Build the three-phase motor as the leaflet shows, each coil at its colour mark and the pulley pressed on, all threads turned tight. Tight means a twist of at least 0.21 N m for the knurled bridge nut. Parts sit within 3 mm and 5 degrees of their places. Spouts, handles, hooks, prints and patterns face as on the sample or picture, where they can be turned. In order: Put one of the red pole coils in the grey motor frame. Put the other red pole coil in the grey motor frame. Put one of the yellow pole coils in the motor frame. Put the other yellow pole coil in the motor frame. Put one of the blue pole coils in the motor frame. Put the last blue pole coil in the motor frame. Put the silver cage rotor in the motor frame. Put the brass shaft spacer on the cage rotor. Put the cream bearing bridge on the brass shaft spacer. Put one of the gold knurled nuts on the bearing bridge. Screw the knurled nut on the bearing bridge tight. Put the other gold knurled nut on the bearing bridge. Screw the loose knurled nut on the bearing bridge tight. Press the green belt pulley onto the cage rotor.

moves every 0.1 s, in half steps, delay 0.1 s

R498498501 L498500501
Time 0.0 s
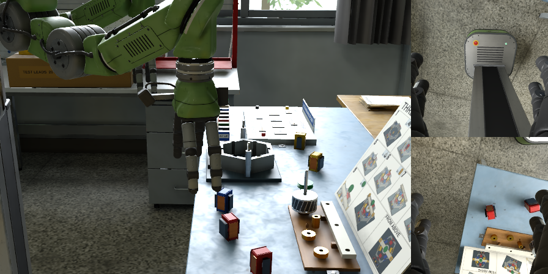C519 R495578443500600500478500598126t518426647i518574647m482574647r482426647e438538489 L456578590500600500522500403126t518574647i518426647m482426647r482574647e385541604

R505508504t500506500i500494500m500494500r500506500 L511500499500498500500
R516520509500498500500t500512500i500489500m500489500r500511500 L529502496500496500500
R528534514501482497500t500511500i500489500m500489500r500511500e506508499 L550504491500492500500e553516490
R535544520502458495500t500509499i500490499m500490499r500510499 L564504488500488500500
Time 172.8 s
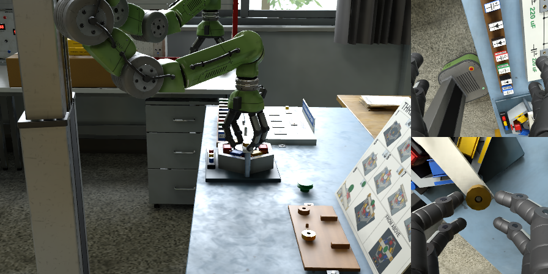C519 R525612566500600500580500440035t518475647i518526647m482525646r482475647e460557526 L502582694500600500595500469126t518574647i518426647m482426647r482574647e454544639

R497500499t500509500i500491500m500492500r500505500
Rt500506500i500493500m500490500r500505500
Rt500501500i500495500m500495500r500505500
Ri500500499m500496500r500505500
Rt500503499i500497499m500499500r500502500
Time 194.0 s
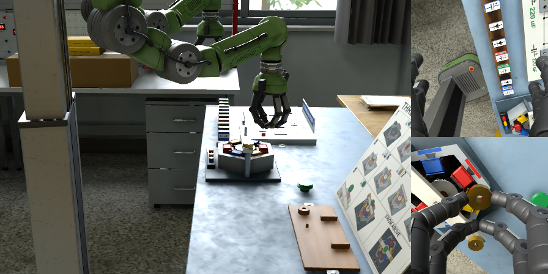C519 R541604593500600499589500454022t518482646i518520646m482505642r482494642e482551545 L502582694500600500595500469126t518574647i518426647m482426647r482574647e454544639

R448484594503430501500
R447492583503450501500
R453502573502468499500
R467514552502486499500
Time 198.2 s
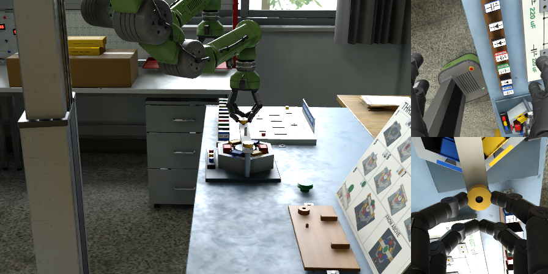C519 R530612625500600500407500537022t518481646i518519646m482505642r482494642e484554563 L502582694500600500595500469126t518574647i518426647m482426647r482574647e454544639

R513498486500616500500
R509498484500618500500
R506498481498618501500
R503498480500616500500
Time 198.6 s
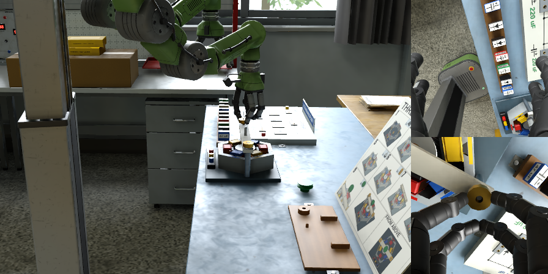C519 R532612622500600500470500595022t518481646i518519646m482505642r482494642e485556561 L502582694500600500595500469126t518574647i518426647m482426647r482574647e454544639

R499498480500616500500
R494498480500616500500
R492498481500618500500
R489498483500618500500
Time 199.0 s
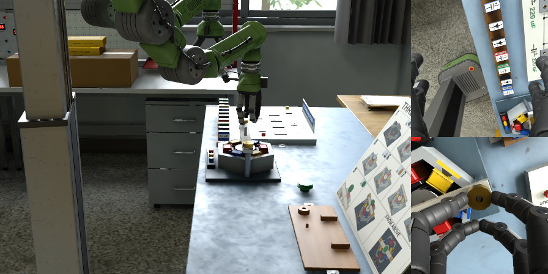C519 R532612619500600500555500584022t518481646i518519646m482505642r482494642e483558559 L502582694500600500595500469126t518574647i518426647m482426647r482574647e454544639

R486498487500610500500
R488498490500584500500
R493498495500550500500
R495498496500524500500
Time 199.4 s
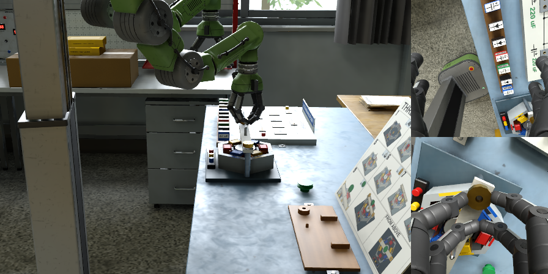C519 R530612617500600500593500536022t518481646i518519646m482505642r482494642e482560557 L502582694500600500595500469126t518574647i518426647m482426647r482574647e454544639

hold
R499498498
hold
Rt500512496i499482493m500493497r500507497
Rt500504499i500494498m500498499r500502499
R499498498500496500500t500499500i500501500m500501500r500499500
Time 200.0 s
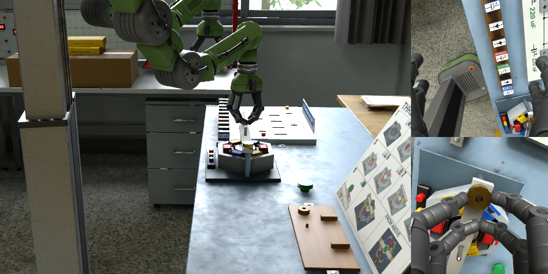C519 R529612617500600500594500533022t518481646i518519646m482505642r482493642e482560557 L502582694500600500595500469126t518574647i518426647m482426647r482574647e454544639

R501498497500488500500m500501500r500499500
R502498499500476500500t500499500i500502500m500502500r500498500
R505498502500456500500t500498500i500502500m500502500r500498500
R506498503502434499500t500494500i500505500m500508501r500492501
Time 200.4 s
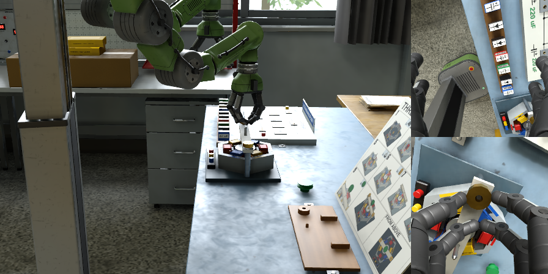C519 R530612617500600500589500546027t518479647i518522647m482507642r482491643e482559558 L502582694500600500595500469126t518574647i518426647m482426647r482574647e454544639

R508498507502412499500t500494500i500505500m500514503r500488503
R508500511500394500500t500496500i500502500m500514503r500488503
R505500513500386500500t500501500m500510503r500491503
R503498514500386500500m500506502r500494501
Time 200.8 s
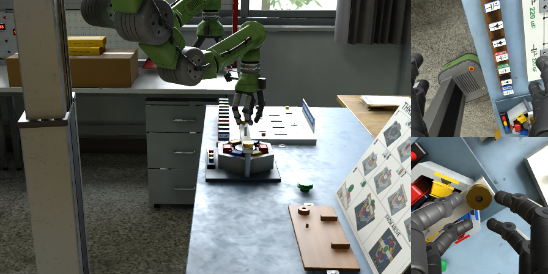C519 R532612619500600500538500592037t518473647i518526647m482520645r482480645e484557560 L502582694500600500595500469126t518574647i518426647m482426647r482574647e454544639

R499498514500386500500
R495498516500384500500m500502500r500498500
R491498514502384499500
R488496511502386499500m500501500
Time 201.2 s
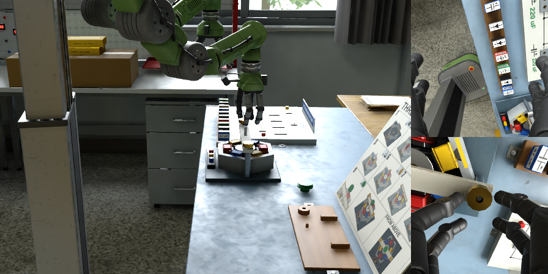C519 R532612623500600500454500589035t518475647i518525647m482525646r482475646e485555562 L502582694500600500595500469126t518574647i518426647m482426647r482574647e454544639

R484498508500386500500
R483498507500384500500
R483500502500386500500
R481500499500386500500
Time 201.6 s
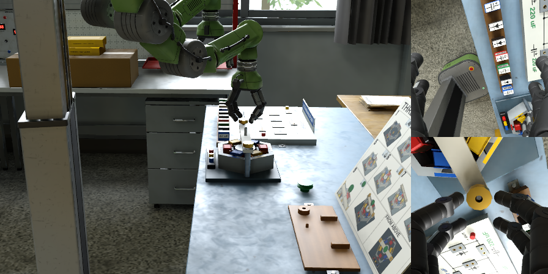C519 R529612625500600500402500522035t518475647i518525647m482525646r482475646e483554563 L502582694500600500595500469126t518574647i518426647m482426647r482574647e454544639

R481498494500386500500
R481498490500386500500
R484498488500386500500
R486498487500388500500
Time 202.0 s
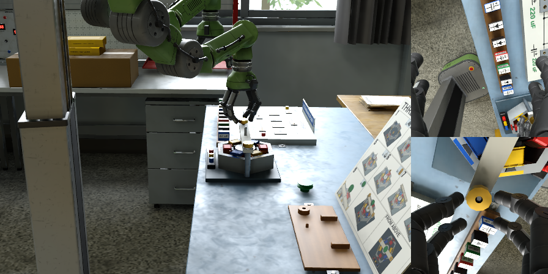C519 R525612624500600500420500440035t518475647i518525647m482525646r482475646e481554561 L502582694500600500595500469126t518574647i518426647m482426647r482574647e454544639

R491498487501408502500
R494500489501436502500
R496500493500466500500
hold
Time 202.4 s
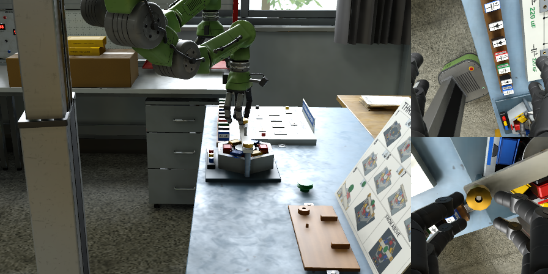C519 R524612622499600500468500405035t518475647i518525647m482525646r482475646e480554559 L502582694500600500595500469126t518574647i518426647m482426647r482574647e454544639

hold
Rt500503500i500497500m500497500r500502500
R499498498t500505500i500492500m500492500r500507500
Rt500505500i500493500m500490500r500510500
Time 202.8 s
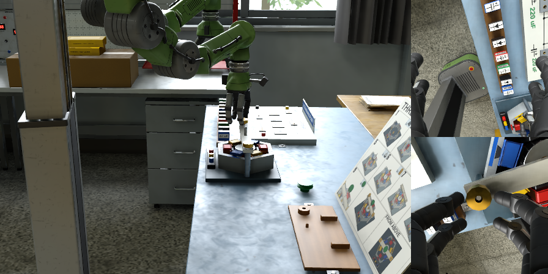C519 R524612622500600500470499405032t518476647i518524647m482524646r482476646e480554559 L502582694500600500595500469126t518574647i518426647m482426647r482574647e454544639

R499498498t500505500m500495500r500504500
Rt500501500i500501500m500496500r500504500
Rt500506498i500491497m500493498r500506498
Rt500512495i500481493m500485494r500515494
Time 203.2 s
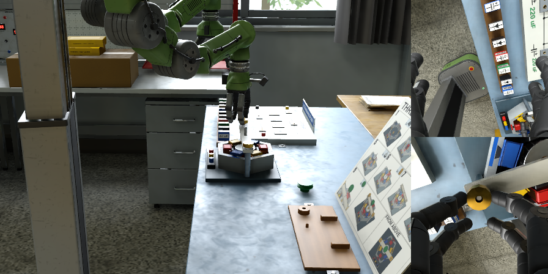C519 R524612622500600500469499405026t518479647i518521647m482516647r482483646e480554559 L502582694500600500595500469126t518574647i518426647m482426647r482574647e454544639

Rt500517493i500474489m500480490r500520491
R499498498502502499500r500515493
R500498500502516499500t500517494i500475490m500489495r500511495
R501496502500532500500
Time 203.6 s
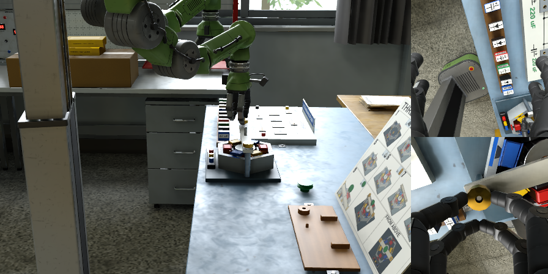C519 R524612622500600500467500406022t518481646i518519646m482505642r482494642e480554559 L502582694500600500595500469126t518574647i518426647m482426647r482574647e454544639

R503498505500554500500
R505498509500576500500
R509498509500594500500
R513498507500608500500
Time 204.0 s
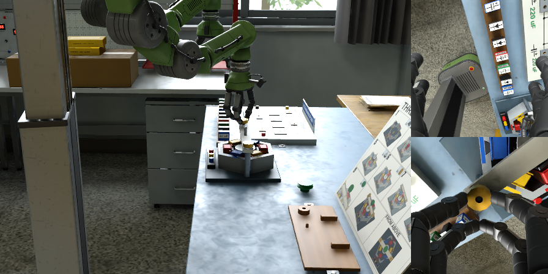C519 R525612624499600500428500431022t518481647i518519647m482505642r482494642e481554561 L502582694500600500595500469126t518574647i518426647m482426647r482574647e454544639

R514498506500614500500
R515498503500614500500
R517498498500614500500
R515498494500616500500
